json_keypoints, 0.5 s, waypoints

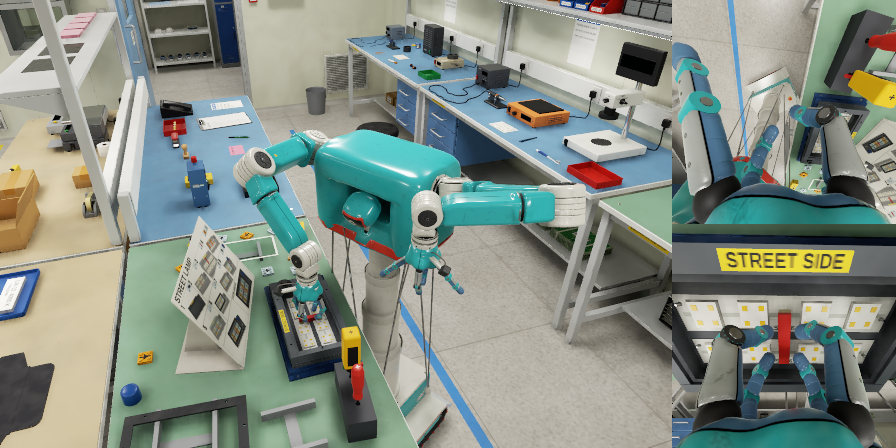R 368 5 70, 0 -1 -100, -97 -25 0, 35, tips 0 -24 123, 25 0 123, 0 24 123, -24 0 123. L 301 338 310, -1 0 -100, 94 34 -1, 22, tips 0 18 123, 95 0 110, 0 -18 124, -96 0 108. Base. Camera 1118 822 1071, -62 -58 -53, -67 74 -3
{"right": {"points": [368.0, 6.0, 190.2, 394.4, 11.9, 70.0, 340.8, -1.8, 70.3], "thumb": [0.0, -24.3, 123.0], "index": [24.9, 0.0, 123.2], "middle": [0.0, 24.5, 122.9], "ring": [-24.2, 0.0, 122.9]}, "left": {"points": [302.7, 338.6, 430.4, 321.1, 345.6, 310.2, 281.5, 331.3, 310.7], "thumb": [0.0, 17.5, 123.3], "index": [94.7, 0.0, 109.9], "middle": [0.0, -17.9, 123.6], "ring": [-96.4, 0.0, 108.3]}, "base": [0.0, 0.0, 0.000]}

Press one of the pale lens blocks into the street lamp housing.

{"right": {"points": [392.2, -57.5, 217.9, 425.2, -54.5, 97.7, 358.4, -62.1, 98.0], "thumb": [0.0, -30.3, 123.0], "index": [30.9, 0.0, 123.2], "middle": [0.0, 30.5, 122.9], "ring": [-31.2, 0.0, 122.9]}, "left": {"points": [302.7, 338.6, 430.4, 321.2, 345.7, 310.1, 281.4, 331.2, 310.6], "thumb": [0.0, 16.8, 123.3], "index": [96.8, 0.0, 107.9], "middle": [0.0, -18.0, 123.7], "ring": [-95.9, 0.0, 108.9]}, "base": [-0.3, 0.0, 0.000]}
